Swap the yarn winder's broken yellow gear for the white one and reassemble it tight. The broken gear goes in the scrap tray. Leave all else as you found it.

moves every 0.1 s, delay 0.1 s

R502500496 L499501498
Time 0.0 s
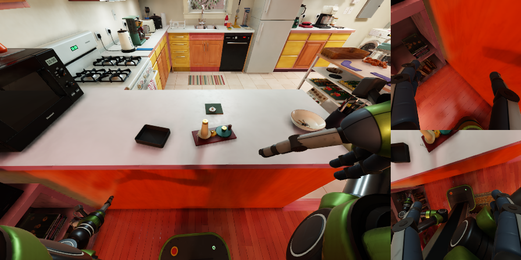C546 R549556282483596522597520488126t500425646i512574647m488574647e622564304 L382674286444567548571510570126t500575645i512426647m488426647e483654223

R504497497 L498501497
R504495496e477514524 L499498497e491500491
R502492496e474510527 L499494497e491495491
R502488496e474505527 L498490497e491490491
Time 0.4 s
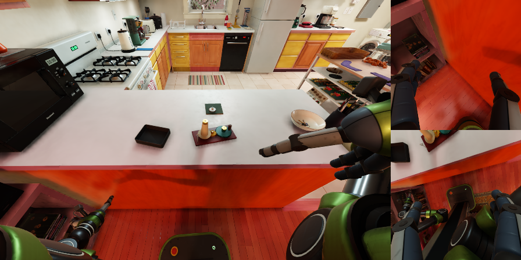C546 R549556282483596522597520488126t500425646i512574647m488574647e623564303 L382673286444568548571510570126t500575645i512426647m488426647e482654223

R501485496e474502528 L498487497e491486491
R501481496e474498527 L498483497e491483491
R502477496e473494528 L499478497e491480491
R502472496e473490528 L499474497e491478491
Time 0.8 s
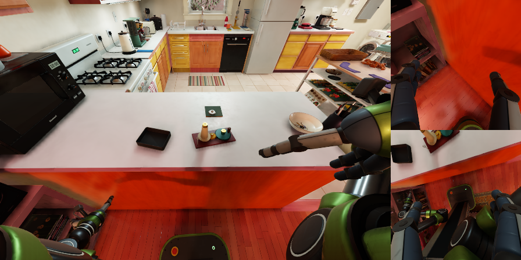C546 R549556282483596522597520488126t500425646i512574647m488574647e623564302 L382674286444568548571510570126t500575645i512426647m488426647e483654223

R502469496e473486528 L499471497e490477491
R502468496e473486528 L498471497e490477491
R502470496e473488529 L498472496e490477491
R502473496e473490529 L498475496e490477490
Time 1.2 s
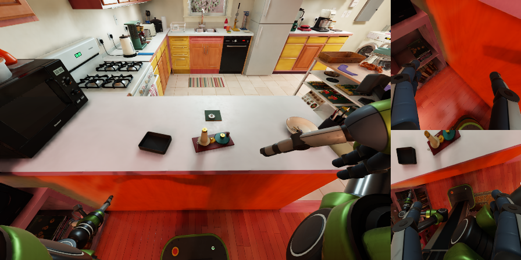C546 R549554281483596522597520488126t500425646i512574647m488574647e624562302 L382672286444568548571510570126t500575645i512426647m488426647e482654223

R502473496e472490530 L499475497e490477490
R502473496e472490530 L499475497e490477490
R502474496e472492530 L499476497e491477490
R502474496e472492530 L498477496e490477490
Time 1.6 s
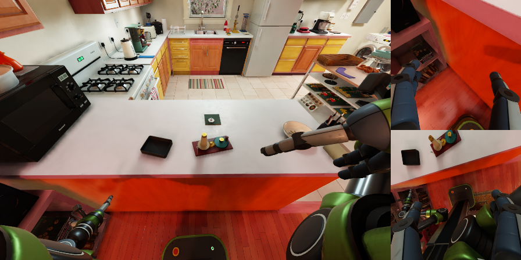C546 R549554281483596522597520488126t500425646i512574647m488574647e624562301 L383672286444568548571510570126t500575645i512426647m488426647e482654223

R502474496e472492530 L498476496e490477490
R502474496e472492530 L498476497e490477489
R502473496e472491530 L498475497e490477489
R502474496e472492531 L498476497e490477489
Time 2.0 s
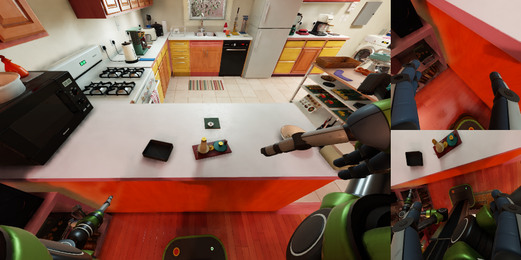C546 R549554281483596522597520488126t500425646i512574647m488574647e624562301 L382672285444568548571510570126t500575645i512426647m488426647e482654223

R502473495e471491531 L499475496e490477489
R502474495e471492531 L499476496e490478489
R502474495e471492531 L498477496e490478489
R502475496e471493532 L498477496e489478489
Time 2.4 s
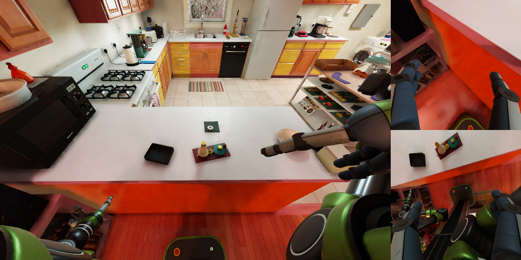C546 R549554281483596522597520488126t500425646i512574647m488574647e624562300 L383672285444568548571510570126t500575645i512426647m488426647e483654223

R502475496e471493532 L498477496e489478489
R502475496e470494532 L498478496e490478488
R502473496e470492532 L498476496e489478488
R502474495e470492532 L498476496e489478488
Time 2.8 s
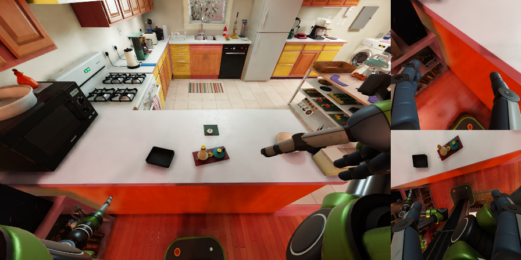C546 R549554281483596522597520488126t500425646i512574647m488574647e624562300 L383672285444568548571510570126t500575645i512426647m488426647e483654223

R502474495e470493532 L498477496e489478488
R502474495e470493533 L498477496e489478488
R502474496e470494533 L498477496e489478488
R502474496e470494533 L498476496e489478488
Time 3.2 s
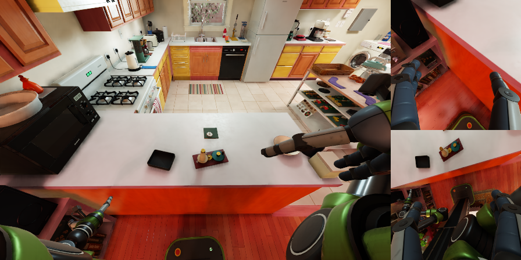C546 R549554281483596522597520488126t500425646i512574647m488574647e625562300 L382672285444568548571510570126t500575645i512426647m488426647e483654223

R502474496e470494533 L498476496e489478487
R503474495e470493533 L498476496e488478487
R503474495501499500500e470493534 L498476496e489478487
R502474495e469494534 L498477496e489478487
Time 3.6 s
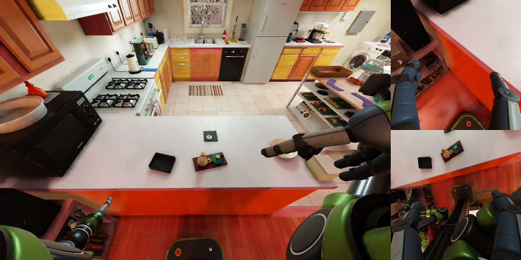C546 R549554281483596522597520488126t500425646i512574647m488574647e625562299 L383672285444568548571510570126t500575645i512426647m488426647e483654223

R502474495e469494535 L498477496e488478487
R502474495501500500500e468494535 L498477496e488478487
R502473495e468493535 L498476496e488478487
R502474495e468494535 L498476496e488478487
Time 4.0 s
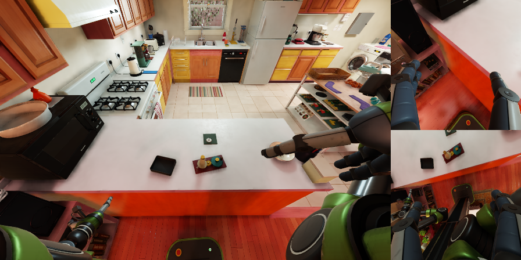C546 R549554280483596522597520488126t500425646i512574647m488574647e625562298 L383672285444568548571510570126t500575645i512426647m488426647e483654223

R503474495e468494536 L498477495e488478487
R503475495e468495536 L498477495e488478487
R503476495e468497536 L498479495e488478487
R502479495e467500537 L498482496e489478486
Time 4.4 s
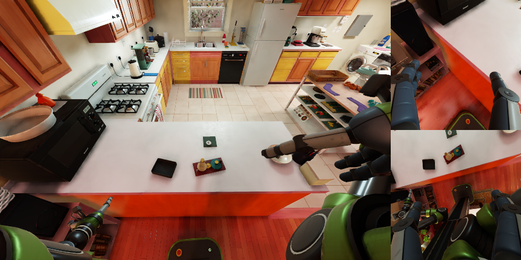C546 R549555280483596522597520488126t500425646i512574647m488574647e625562298 L383672284444568548571510570126t500575645i512426647m488426647e483654223

R502483495e467504537 L498486496e489481486
R502487495e467508537 L498490496e489487486
R503491495 L498494495e488494486
hold
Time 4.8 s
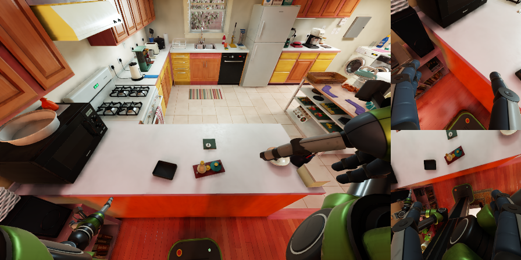C546 R549556280483596522597520488126t500425646i512574647m488574647e626563298 L383674284444568548571510570126t500575645i512426647m488426647e484653223

hold
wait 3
R501498494500498501500
R500498493499497503500 L497502496
R499498492498495504500
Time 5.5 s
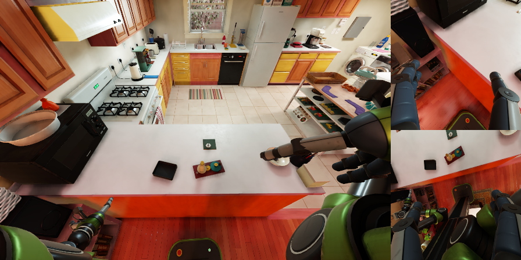C546 R549556280482596522597520489126t500425646i512574647m488574647e625564298 L383674284444568548571510570126t500575645i512426647m488426647e484653223

R498497492496493506500
R497496491495491507500
R496495490493488509500
R495493489492487511500
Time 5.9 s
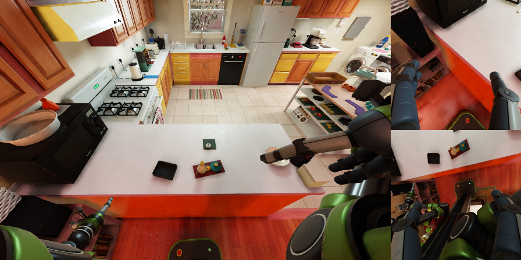C546 R547555278474596514596527495126t500425646i512574647m488574647e623569301 L382674284444568548571510570126t500575645i512426647m488426647e483653223

R494491488490485514500
R495489487489483516500
R496488486487482517500
R498486485486480519500
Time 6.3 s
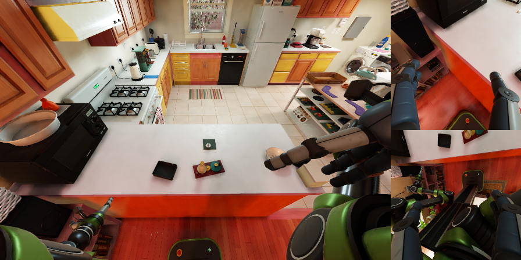C546 R545552275458590496590543508126t500425646i512574647m488574647e618581305 L383674284444568548571510570126t500575645i512426647m488426647e484653222

R501484484485479521500
R504482484484477522500
R508481484482476524500
R512480485481475525500
